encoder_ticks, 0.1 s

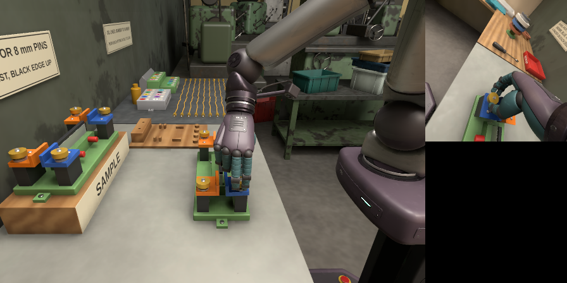R joints -34 21 -47 114 59 67 -122, 429 75 97, 0 -1 -100, 20 98 -1, 23, tips 15 28 124, 24 65 125, 6 65 125, -10 41 57, -22 41 52. Torso joints 626. Base. Camera 502 531 408, -3 -90 -44, -100 2 1
1659,2285,1513,3349,2714,2805,664,23,15,28,124,24,65,125,6,65,125,-10,41,57,-22,41,52,626,0,0,2048

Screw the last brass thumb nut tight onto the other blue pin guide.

1509,2151,1441,3483,2760,2488,962,8,16,39,121,23,62,124,6,60,124,-10,41,57,-22,42,51,624,0,0,2048
